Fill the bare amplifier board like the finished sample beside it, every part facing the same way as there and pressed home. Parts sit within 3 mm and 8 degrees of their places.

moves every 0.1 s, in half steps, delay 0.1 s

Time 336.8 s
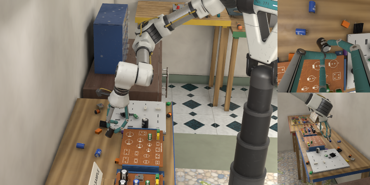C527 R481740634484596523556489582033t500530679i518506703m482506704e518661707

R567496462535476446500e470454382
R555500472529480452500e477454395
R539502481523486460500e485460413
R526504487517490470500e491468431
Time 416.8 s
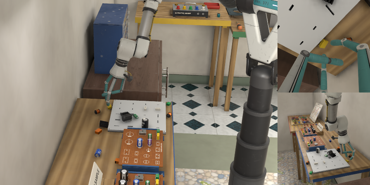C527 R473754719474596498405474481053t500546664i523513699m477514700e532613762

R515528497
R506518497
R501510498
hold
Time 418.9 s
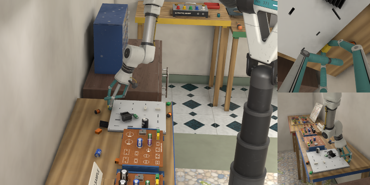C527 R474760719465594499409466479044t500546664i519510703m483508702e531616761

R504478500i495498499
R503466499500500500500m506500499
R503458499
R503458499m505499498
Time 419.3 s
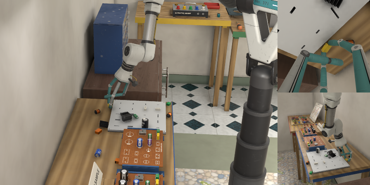C527 R474756719465594499408466479044t500546664i519509703m484509702e532614762

R503464499
R503476499
Rm505499499
hold
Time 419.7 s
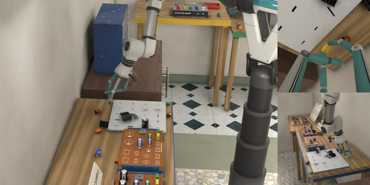C527 R474751719465594499408466479044t500546664i519509703m484508702e533610764

hold
hold
R511486497502512501500
R523476497502524501500
R543474492502542504500
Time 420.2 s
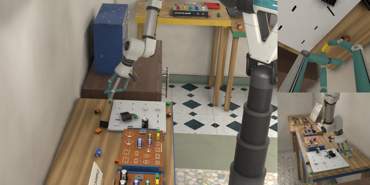C527 R475751719465594500408466480044t500546664i519509703m484508702e534610764

R564478493505558507500
R587488489506570513500
R599496487507578516500
R608506488506580522500
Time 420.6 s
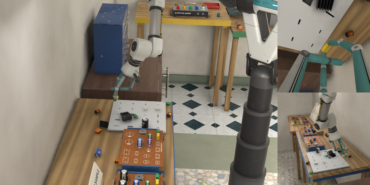C527 R484747719464592513408463508044t500546664i519509703m484508702e533611764

R608514488504580525500
R598522489505572528500
R579528490506564526500e469580453
R557530493505550524500e474570453
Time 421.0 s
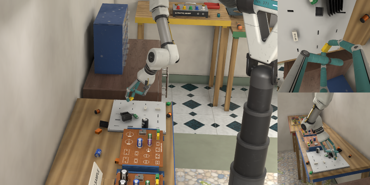C527 R501749718462587532426451546044t500546664i519509703m484508702e529622758

R538526494503538520500
R523518497502524513500
hold
hold
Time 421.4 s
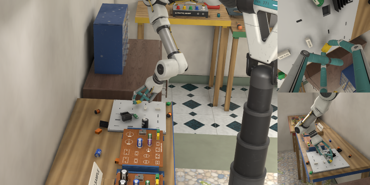C527 R509754717462582543446442561044t500546664i519509703m484508702e525633751

hold
hold
R504504500507496504500
R507512499511492509500
R508516498515490513500
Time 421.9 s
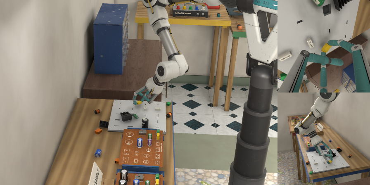C527 R509754718461581545447441561044t500546664i519509703m484508702e525634750

R507518499517490514500
R507516499513492510500
R504514500
R503508499
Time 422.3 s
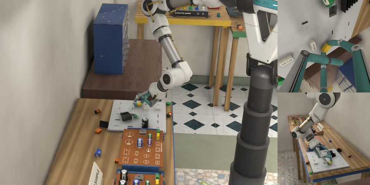C527 R509757718453573550449432552044t500546664i519509703m484508702e524642745

hold
hold
Rt500492508i503502500m494503500
Ri505503500m495503500
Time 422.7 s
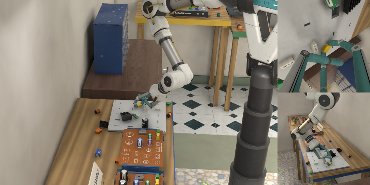C527 R509758718452572550449431551044t500546664i519510703m484508702e524643744

Rt500492508i506503500m495503499
Rt500492507i503501500m496502500
Rt500491507i500500498m498502499
Rt500491507i500501498m499501499
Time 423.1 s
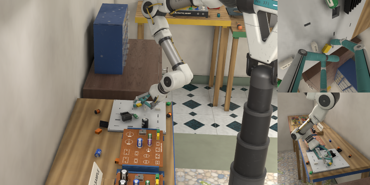C527 R509759718453573550449431551046t500535674i524513703m478512701e524644744

Rt500493506
Rt500495505i500501498m500501499
hold
hold
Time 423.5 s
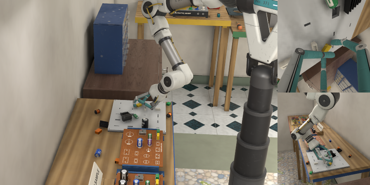C527 R509759718453573550449431551040t500525683i524514701m477513700e524643744

R503480499
R503462499
R503438499
R503420499
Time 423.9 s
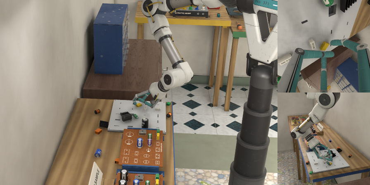C527 R509755718453573550449431551039t500524684i523513699m477514700e524642745

R503404499
R503396499
R503398499
R503408499
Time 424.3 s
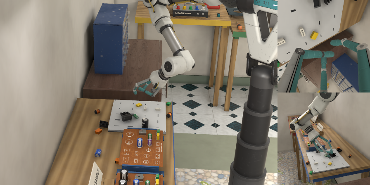C527 R509739718453573550448432551039t500524684i523514699m477514700e525633751

R504426500
R503442499
R503464499
hold
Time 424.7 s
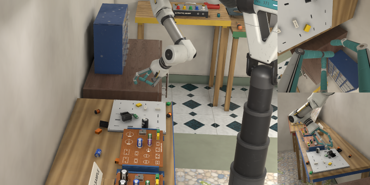C527 R510727718453573550448432551039t500524684i523514699m477514700e527626755

hold
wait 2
R502498501
R501500507504500498500
R499504518508500493500
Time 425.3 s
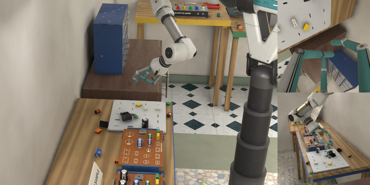C527 R509726718453573550448431551039t500524684i523514699m477514700e527625756

R497510533516502488500
R495514550522504482500
R495516566525504475500
R495518582529506468500
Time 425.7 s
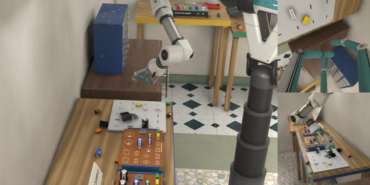C527 R509728725459571557444431545039t500524684i523514699m477514700e527624756

R498516593532510460500
R503514600533514454500
R508510603530518448500
R517506604525524440500
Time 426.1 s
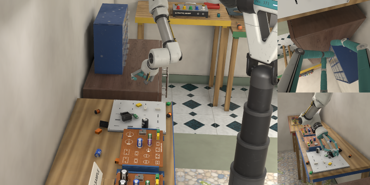C527 R510731742479566572430438537039t500524684i523514699m477514700e528622757

R525502597516528435500
R536498587506532432500
R543494570495536433500
R546492549481540432500
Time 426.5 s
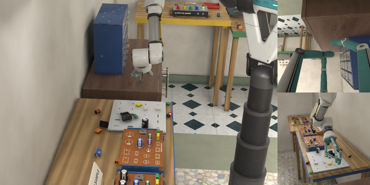C527 R516732759516560578418464544039t500524684i523514699m477514700e528619758

R548490525469544437500
R544488500456546443500
R536486477445546451500
R524484454435546461500
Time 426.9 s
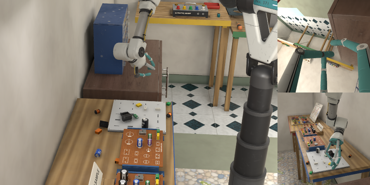C527 R526730762556560558426504567039t500524684i523514699m477514700e529616760

R509482439427544470500e508490507
R492480424424542480500
R477476415423540491500
R461470414424538501500
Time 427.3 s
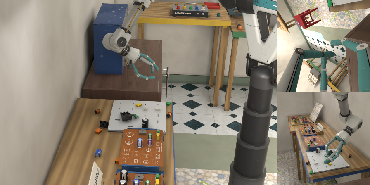C527 R528728748576563514448546572039t500524684i523514699m477514700e531613761

R451466417427534507500
R443464422433530513500
R442464433440526517500
R443464442448524519500
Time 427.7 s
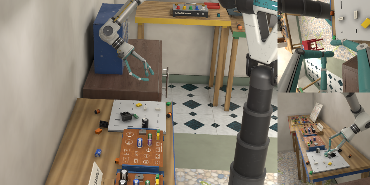C527 R519723732572563473459572556039t500524684i523514699m477514700e532611762

R449466453458520518500
R458470465468516516500
R470478476477512512500
R483486486
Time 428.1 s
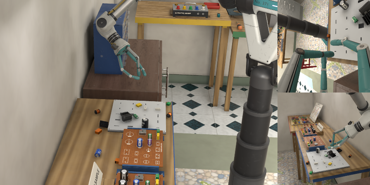C527 R509718722562561450456579543039t500524684i523514699m477514700e533610763

hold
hold
hold
hold
R504510500
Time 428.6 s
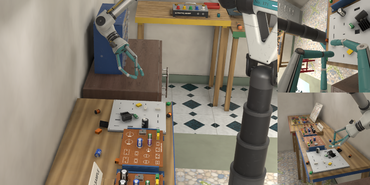C527 R507717721559560446456580541039t500524684i523514699m477514700e533609763

R504528500
R504552498499500502500
R504574498
R503592499
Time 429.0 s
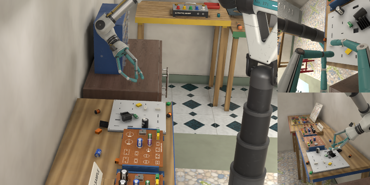C527 R507723721559560446456580540039t500524684i523514699m477514700e531612762

R504602500
R503598499
R504588500
R505570498
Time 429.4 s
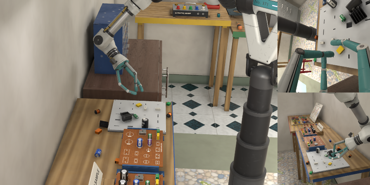C527 R507740721559560446456580540039t500524684i523514699m477514700e525623754

R505554498
R505532498
hold
hold
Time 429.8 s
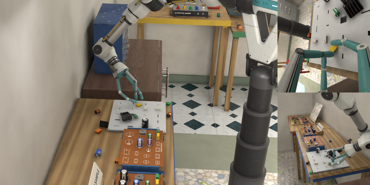C527 R508749721559560446456580540039t500524684i523514699m477514700e523633748

hold
hold
R503496499
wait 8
R503508499
R503520499
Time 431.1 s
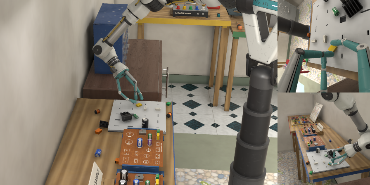C527 R507749721559560446455580540039t500524684i523514699m477514700e523633748

R504528498
R504524500e499548477
R504518500e504542481
Re502534488
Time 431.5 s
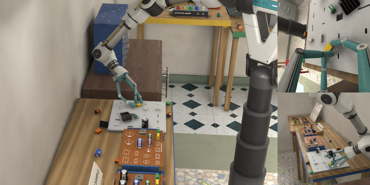C527 R507754721559560446455580540039t500524684i523514699m477514700e522638745

R505502498
hold
hold
Ri500501501m499502500
Rm499503500
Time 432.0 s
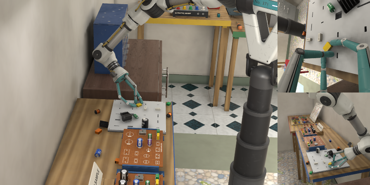C527 R507755721559560446455580540038t500524684i523513699m477512700e523640745

Ri500502501m499504500
Ri482491497m518491496
Ri478489493m521490495
Rm517490495
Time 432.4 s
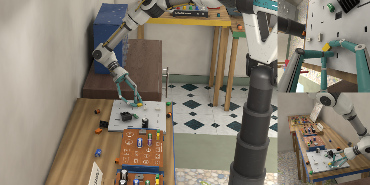C527 R507755721559560446455580540030t500524684i517509699m482510698e523640745

Ri484497494m514498496
Ri485501496
Rm515500496
Ri486501496m515498496
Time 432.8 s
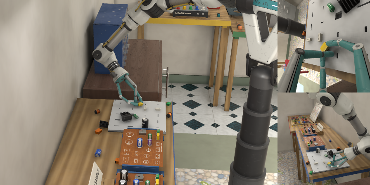C527 R508755721559560446455580540027t500524684i516505698m482507698e523640745

hold
Rm515497496
hold
hold
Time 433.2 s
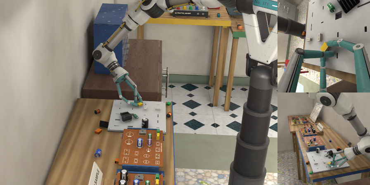C527 R507755721559560446455580540028t500524684i516506698m482507698e523640745

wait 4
R506474494
R507452488499498502500
R509438473488482514500
R511436456474464529500
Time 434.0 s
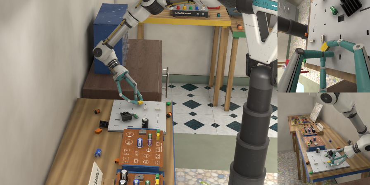C527 R508751720559560446454580539028t500524684i516506698m482507698e523636748

R514442434462444543500
R517448422455432551500
R520458412450426552500
R518464407447422553500
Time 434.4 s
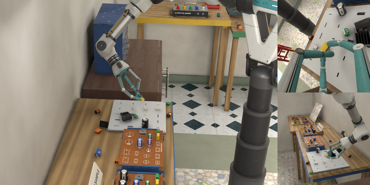C527 R510742709560564452428570503028t500524684i516506698m482507698e525625754

R519470405446422550500
R518474402447420548500
R519478401447420546500
R521482397448418544500
